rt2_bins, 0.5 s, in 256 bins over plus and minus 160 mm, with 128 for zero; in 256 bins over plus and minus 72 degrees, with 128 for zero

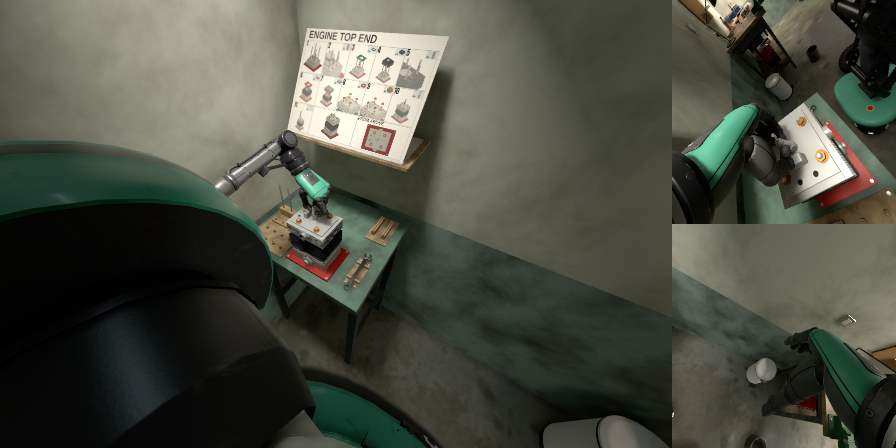R 378 -440 533, 0 0 -100, 100 0 0, 96, tips 15 -12 123, 21 106 124, 4 106 125, -13 107 122, -28 104 102. L 394 456 207, 1 0 -100, -12 99 0, 1, tips 18 -35 106, 19 -56 108, 7 -45 63, -10 -43 56, -22 -42 51. Base. Head 43 45. Camera 60 55 679, 52 48 -71, 68 -73 0

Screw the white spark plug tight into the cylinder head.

0 128 128 128 128 128 128 0 128 128 128 128 128 128 128 128 128 128 128 128 128 128 128 128 128 128 128 128 112 255 128 131 130 127 123 131 128 128 128 128 128 128 128 128 128 128 128 128 128 128
